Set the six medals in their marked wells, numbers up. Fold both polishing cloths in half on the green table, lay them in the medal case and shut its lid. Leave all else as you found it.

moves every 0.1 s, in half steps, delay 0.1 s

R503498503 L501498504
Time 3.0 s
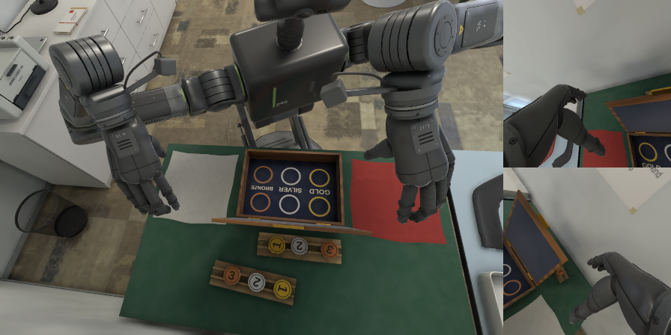C564 R445611298500600500530500405096t515488623i521606624m504606625r487607622l472604602e388618342 L543608289500600500470500595096t515512623i521394624m504394625r487393622l472396602e596587357

Rm500498500
Ri498500500m500481499r500489501l500498501
R500496503i496500500m500456485r500458494l502476507
Ri495500500m502445462r502437467l506446496 L501498501
Rm502459456r503450447l507439468
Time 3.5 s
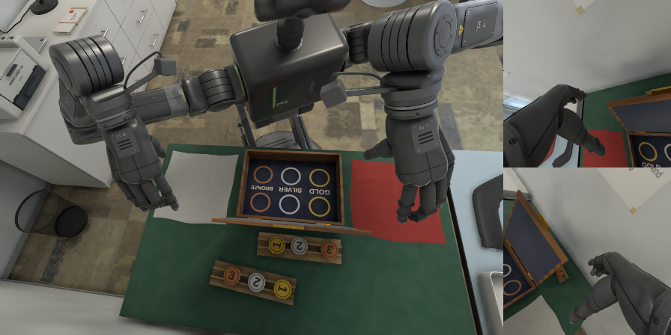C564 R445611298500600500530500405086t515488623i518605624m504572617r487577620l473589608e388618342 L543608289500600500470500595096t515512623i521394624m504394625r487393622l472396602e596587357

Ri498500500m502483469r502477457l505462455
Rl501489465
Rm500499494l500500486
Ri500499500m500500496r500501495l500501494
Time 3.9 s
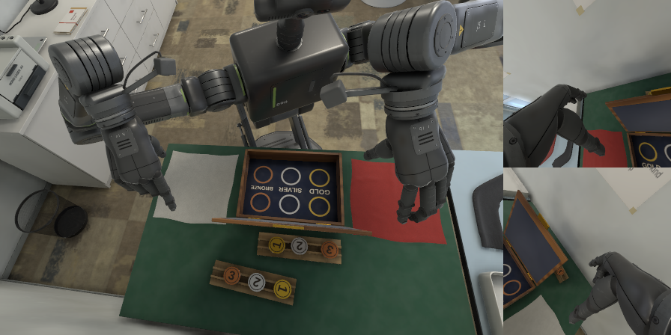C564 R445611298500600500530500405072t515488623i516605624m506544578r490539571l478538564e388618342 L543608289500600500469500595096t515512623i521394624m504394625r487393622l472396602e596587357

R500498503500496500500t500506501i500494501m500500497
R497500503500488500500t500511501i500489501
R493502504500478500500t500512501i500486501
R489504505500470500500t500513500i500486500
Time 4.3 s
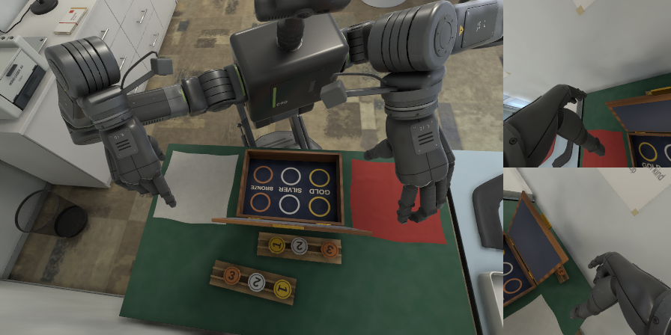C564 R445611298500600500536500407059t515496624i516596625m506544575r490540566l478539560e387619342 L543608289500600500469500595096t515512623i521394624m504394625r487393622l472396602e596587357

R486504505500466500500t500512500i500494500
R486504505500464500500t500506500i500495500
R487504504499462499500t500503500l501500499
R486506505497462500500t500507500i500490500m500500498r500500499l501500498
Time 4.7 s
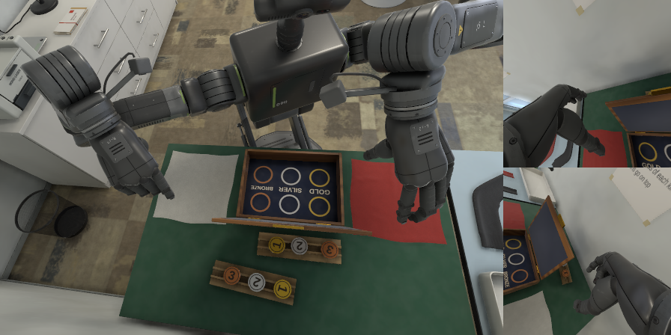C564 R441612298500600500558500418042t515508624i516586625m506544575r490540566l478539560e386623343 L543608289500600500470500595096t515512623i521394624m504394625r487393622l472396602e596587357

R486504505499464501500t500502500i500499500m500500499r500499500l501500500
R486504505500462500500t500506500i500494500r500500499l500500499
R486504502500462500500t500498500i500504500m500500501r500500501l500500501
R484506504500462500500
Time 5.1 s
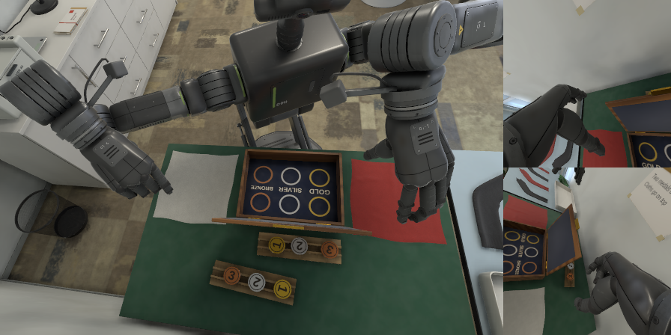C564 R438614298500600500578499437034t515513624i516580625m506544574r490540566l479539559e384626344 L543608289500600500470500595096t515512623i521394624m504394625r487393622l472396602e596587357

R486512502500462500500
R489518497500462500500
R493532490500462500500
R498550480501462501500
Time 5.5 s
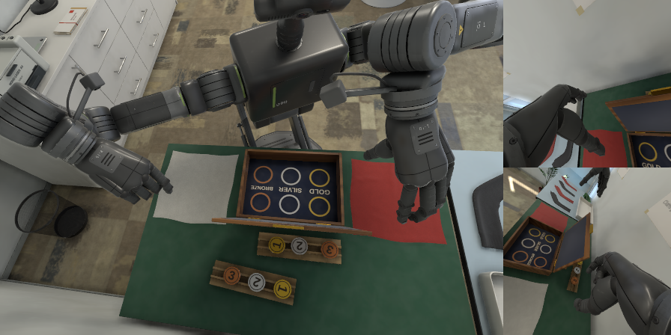C564 R435617298500600500592499461039t515510624i516584625m506544574r490540567l479539560e384628344 L543608289500600500470500595096t515512623i521394624m504394625r487393622l472396602e596587357

R502568470500464500500
R507584461500464500500
R510592458500464500500
R510596455499464501500
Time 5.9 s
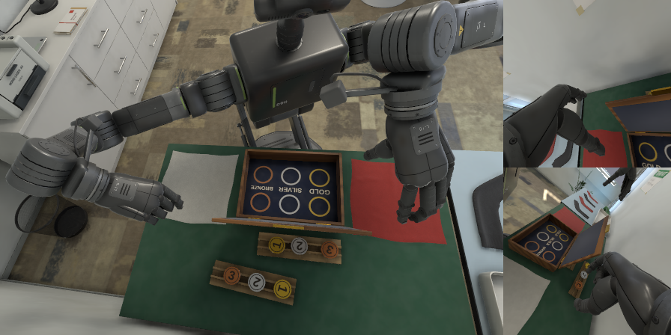C564 R436633290500600501599500487039t515510624i516584625m506544574r490540567l479539560e384631344 L543608289500600500469500595096t515512623i521394624m504394625r487393622l472396602e596587357

R510596455497464500500
R510596455499464499500
R510596455500462500500
R510596455499462501500e522496460
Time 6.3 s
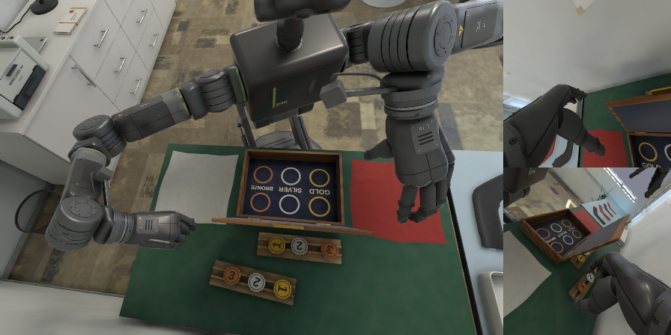C564 R437654280501600501599499513039t515510624i516584625m506544574r490540567l479539560e385633340 L543608289500600500470500595096t515512623i521394624m504394625r487393622l472396602e596587357

R510596455497464500500e528496454
R510596455497464500500e535498447
R518592455499466501500e544500442
R531582457499470501500
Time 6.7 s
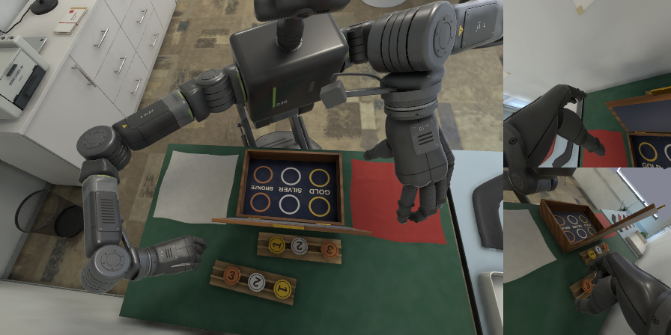C564 R439675270500600500592500539039t515510624i516584625m506544574r490540567l479539560e391633330 L543608289500600500469500595096t515512623i521394624m504394625r487393622l472396602e596587357

R552570462499476499500
R576556467499484499500
R587540473499490501500
R581532481499496501500
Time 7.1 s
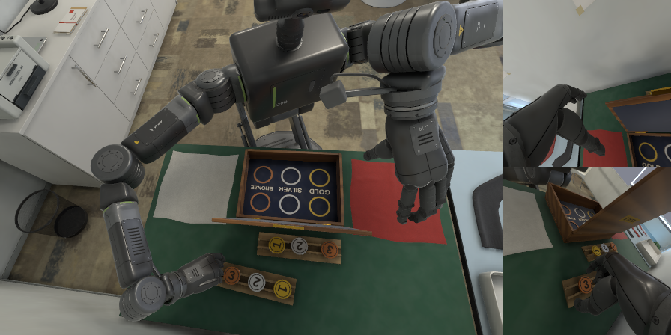C564 R451690262500600501585499553039t515510624i516584625m506544574r490540567l479539560e403634317 L543608289500600500470500595096t515512623i521394624m504394625r487393622l472396602e596587357

R557530490
R530532497
R511526500e509504495
R503512500
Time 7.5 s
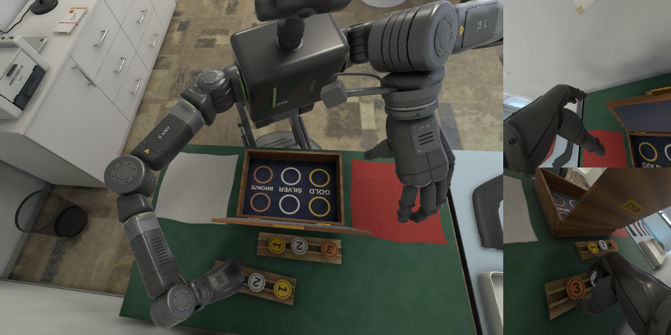C564 R461697259500600500584500554039t515510624i516584625m506544574r490540567l479539560e410637311 L543608289500600500470500595096t515512623i521394624m504394625r487393622l472396602e596587357

hold
hold
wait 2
R500496503
R501494504
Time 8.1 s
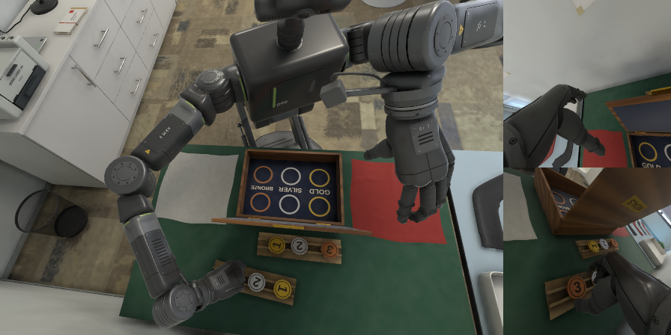C564 R461698259500600500584500554039t515510624i516584625m506544574r490540567l479539560e411637311 L543608289500600500469500595096t515512623i521394624m504394625r487393622l472396602e596587357

R501492504
hold
hold
hold
R496514504
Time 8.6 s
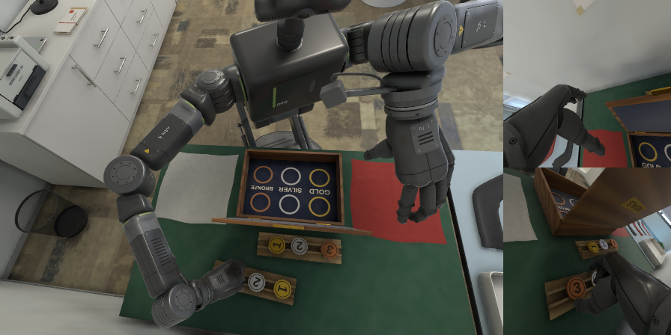C564 R461697260500600500584500554039t515510624i516584625m506544574r490540567l479539560e410637311 L543608289500600500470500595096t515512623i521394624m504394625r487393622l472396602e596587357

R491528505
R493532504
R498526504
R503516503
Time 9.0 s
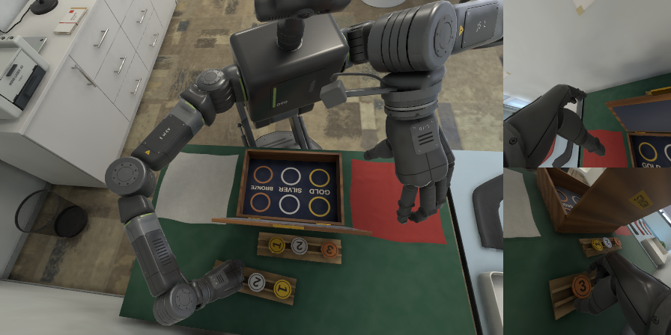C564 R460702260500600500585500553039t515510624i516584625m506544574r490540567l479539560e410639311 L543608289500600500469500595096t515512623i521394624m504394625r487393622l472396602e596587357

hold
R501496501
hold
Rt500503500i500497500
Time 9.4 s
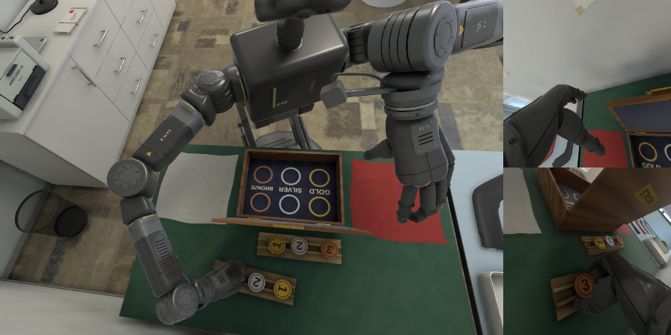C564 R460705260500600500584500554039t515510624i516584625m506544574r490540567l479539560e410640311 L543608289500600500470500595096t515512623i521394624m504394625r487393622l472396602e596587357

Rt500509500i500491500
Rt500512500i500488500
Rt500504500i500496500m500500499r500500499l500500499
Rt501507499i500495499m500500497r500500497l500500498
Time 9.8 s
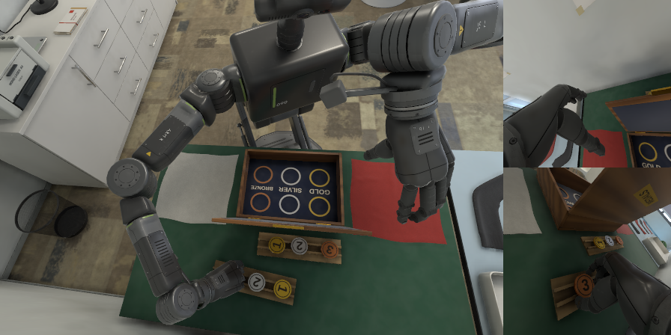C564 R460704260500600500584500553029t515516625i516577625m506544574r490540567l479539560e410640311 L543608289500600500469500595096t515512623i521394624m504394625r487393622l472396602e596587357

Rt501508499i500494499l501500497
Rt501512498i501490498m500500497r500500497
Rt501513498i501489498m500500497r500500497l501500497
Rt501514498i501487498m500500497r500500497
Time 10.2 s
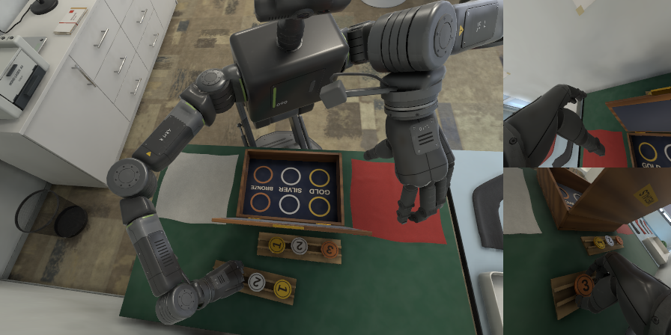C564 R460704260500600500584500554028t515517624i515576625m506544571r490540563l479539557e410640311 L543608289500600500470500595096t515512623i521394624m504394625r487393622l472396602e596587357

Rt501515498i501486498m500500497r500500497l500500498
Rt501516497i501485497m500500497r500500497l500501498
R500494503t502518497i502484497m500500497l500501498
R500476503
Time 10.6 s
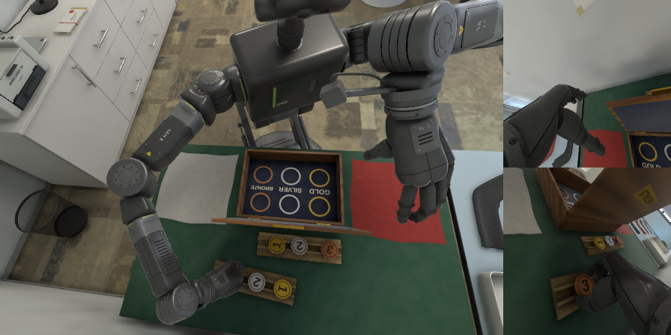C564 R460704260500600500584500554027t515517624i515575625m506544567r490540560l479540554e410640311 L543608289500600500470500595096t515512623i521394624m504394625r487393622l472396602e596587357

R497454503t501519497i502483497m500500497r500501498l500501498
R484444507
R464446515
R438452528500502500500m500501499r500501499l500501499e458482534
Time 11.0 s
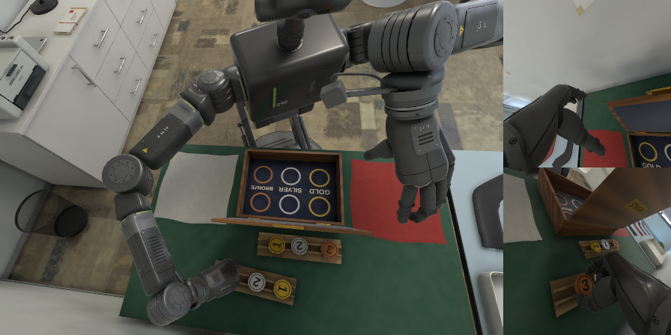C564 R458696261500600500584500554027t515518624i515576625m506544564r490541557l478541552e408637312 L543608289500600500470500595096t515512623i521394624m504394625r487393622l472396602e596587357

R423456543500506500500e441484554
R430462566500512500500e427494575
R451466588500518500500t501517496r499501499
R480470604500524500500
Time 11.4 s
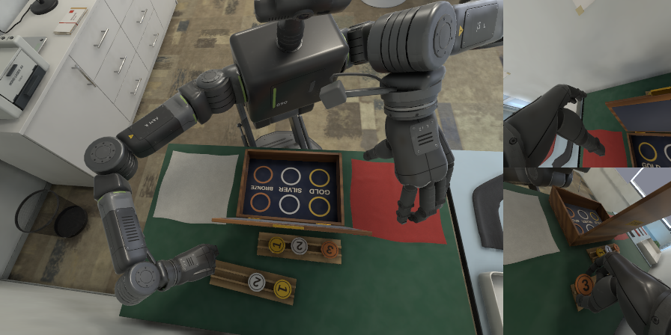C564 R444688271500600500588500548027t515518624i515576625m506545563r490541557l478542551e396635324 L543608288500600500470500595096t515512623i521394624m504394625r487393622l472396602e596587357

R501480612500528500500
R513482615501530499500
R518484612501530499500
R531484608501530499500
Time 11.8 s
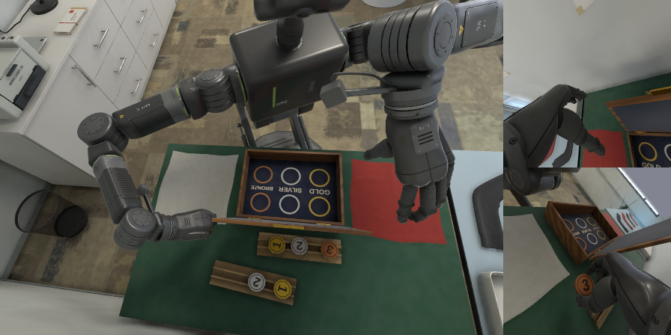C564 R443684294500600499596500529027t515518624i515576625m506545563r490542556l478542551e382639346 L543608289500600500469500595096t515512623i521394624m504394625r487393622l472396602e596587357

R550486602501528499500e480526574
R573488582503526500500e491518537
R595492559501524501500e502502496
R609494534500520500500
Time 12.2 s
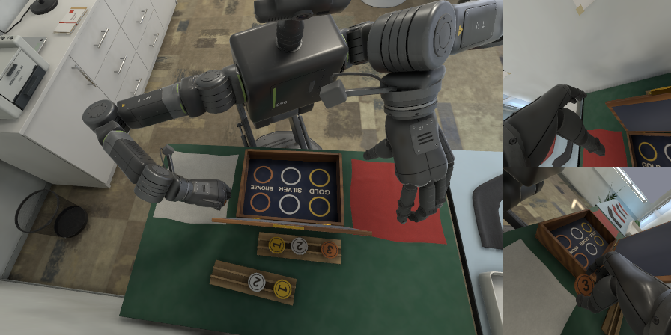C564 R455682313500600500600500509027t515518624i515576625m506545563r490542556l478542551e378644361 L543608289500600500469500595096t515512623i521394624m504394625r487393622l472396602e596588357

R611500516501514499500
R603510504501510499500
R588522499501508499500e532476417
R559546499499506499500e528486443
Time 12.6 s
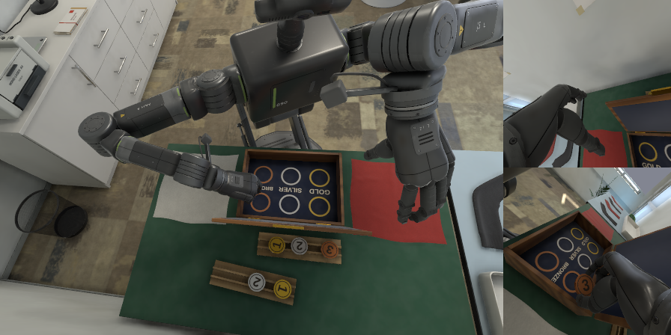C564 R477683316500600500600500499027t515518624i515576625m506545563r490542556l478542551e382640347 L544608289500600500469500595096t515512623i521394624m504394625r487393622l472396602e595588357

R533564499499504499500e516496468
R513566502
R503550500
R500528500
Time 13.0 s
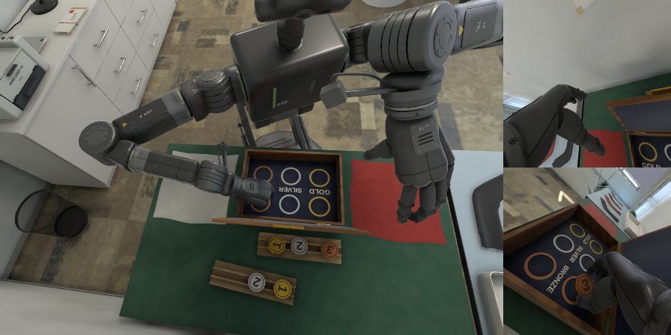C564 R483695316500600500600500497027t515518624i515576625m506545563r490542556l478542551e386638338 L543608289500600500469500595096t515512623i521394624m504394625r487393622l472396602e595587357

R501508501
hold
hold
R498510504
R496520507
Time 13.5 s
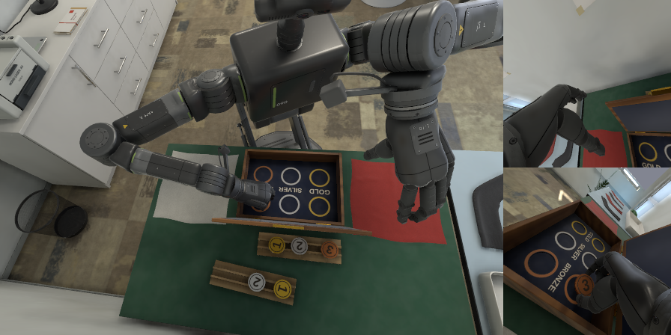C564 R483698316500600500600500497027t515518624i515576625m506545563r490542556l478542551e386639338 L543608289500600500470500595096t515512623i521394624m504394625r487393622l472396602e595587357

R496522507
R498518504
R501510501
hold
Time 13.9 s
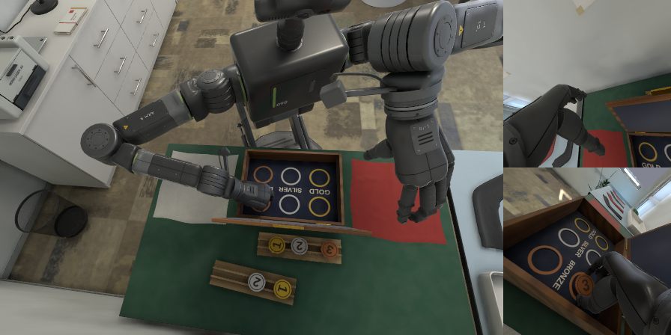C564 R483702316501600500600499497027t515518624i515576625m506545563r490542556l478542551e386640338 L543608289500600500469500595096t515512623i521394624m504394625r487393622l472396602e595587357

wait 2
Rt500509499i501491499
R501496501t500499500i500499500
R501494501i500501500
Rt500499500i500502500
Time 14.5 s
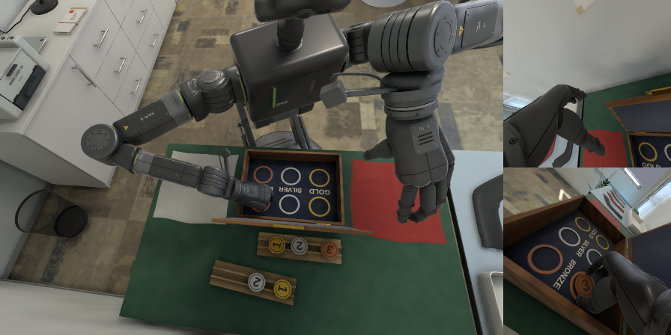C564 R483703316501600500600499497028t515517624i515576625m506545563r490542556l478542551e386640338 L543608289500600500469500595096t515512623i521394624m504394625r487393622l472396602e595587357

R500494503t500498500i500503500m500500501
R500492503t500495500i500505500m500499505r500498503l500500503
R503474503m500498507r500498506l501498505
R503452503m500499508l500499503
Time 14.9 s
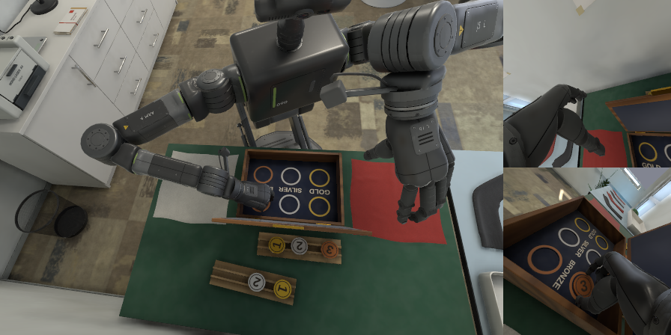C564 R482702316500600500600499497032t515515624i515579625m506545564r490542557l478542552e386640338 L543608289500600500470500595096t515512623i521394624m504394625r487393622l472396602e595587357

R499428501m500500506l501498504
R493416501503502500500r500500502l501499504
R479428501510504499500m500500502r500500502l501499503
R462452500517506498500r500500502l500500502
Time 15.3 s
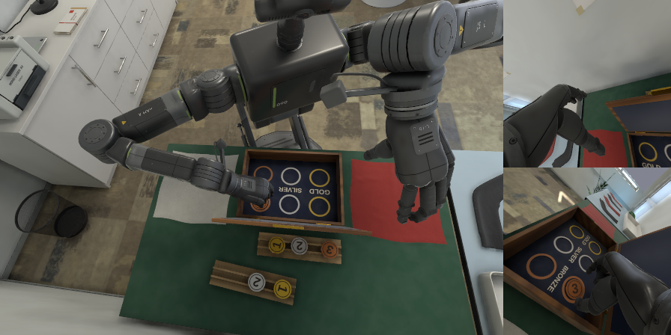C564 R482689316501600500600499497036t515512624i515582625m506544573r490540562l479539557e385638340 L543608289500600500470500595096t515512623i521394624m504394625r487393622l472396602e595587357

R442476500526510495500r500500502
R428490500531512495500r500500502
R419496499534514495500
R418496501537514495500
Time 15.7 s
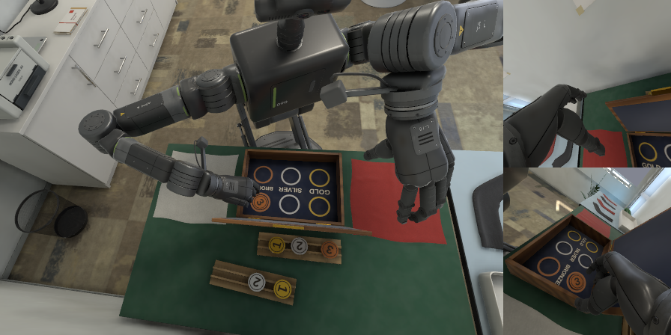C564 R471682317504598517599497490036t515512624i515582625m506543574r490540565l478539559e380641351 L543608289500600500470500595096t515512623i521394624m504394625r487393622l472396602e595587357

R417496499537514495500
R419496499535514497500
R418498498535514497500e494512528 L503498503
R421500492534512495500e497508514
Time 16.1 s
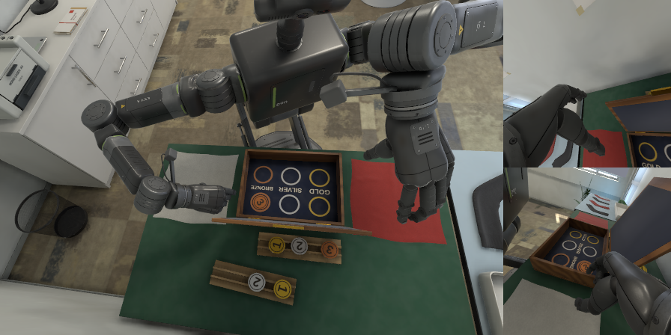C564 R453682317512591541598497478036t515512624i515582625m506543574r490540566l478539559e377643361 L543608289500600500469500595096t515512623i521394624m504394625r487393622l472396602e596587357

R429504471530506497500e502498482
R439508448523498498500
R458518421516488499500
R481522405508482500500
